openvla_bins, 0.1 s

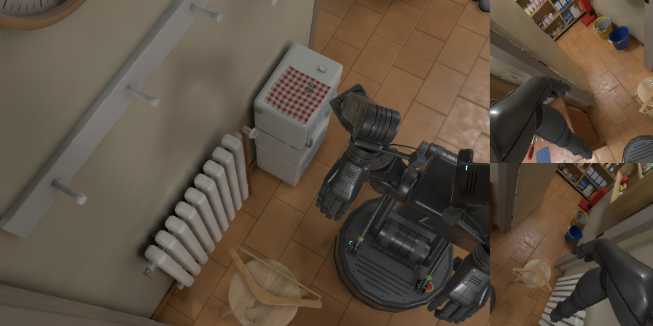R 233 71 1089, 10 28 96, -52 83 -19, 96, tips 15 -12 123, 21 106 124, 4 106 125, -13 107 122, -28 104 102. L 426 258 1010, 9 29 95, 52 -83 20, 96, tips 15 12 123, 21 -106 124, 4 -106 125, -13 -107 122, -28 -104 102. Camera 2447, -5 -36 -93

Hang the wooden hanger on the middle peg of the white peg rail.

128 128 128 128 128 128 213 128 128 128 127 128 128 129 108 113 129 105 117 130 109 128 128 128 128 128 128 128 255 128 128 128 128 128 128 128 128 128 128 128 128 128 128 128
